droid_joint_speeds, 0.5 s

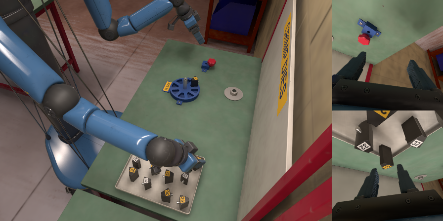R joints -1 35 55 34 -71 -65, 700 -82 82, 30 54 -79, -87 49 0, 43. L joints 37 3 115 0 -86 0, 457 500 145, 42 32 -85, -60 80 0, 94. Torso joints 622. Camera 788 -462 800, -30 56 -78, 88 47 0

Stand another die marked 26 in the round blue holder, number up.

[-0.01, 0.02, -0.07, 0.01, 0.05, -0.04, 0.55, 0.00, 0.00, 0.00, 0.00, 0.00, 0.00, 0.00, 0.000]
